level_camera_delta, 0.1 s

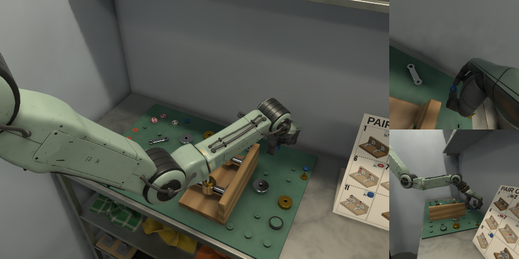R 247 776 771, 0 100 0, 63 0 78, 7, tips 23 36 129, 24 72 131, 8 54 76, -14 51 67. Base. Camera 841, -2 66 75, 100 3 0

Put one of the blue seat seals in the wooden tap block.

R493459498500500501493t500505498i501494498m500500500r500499501 B500500500
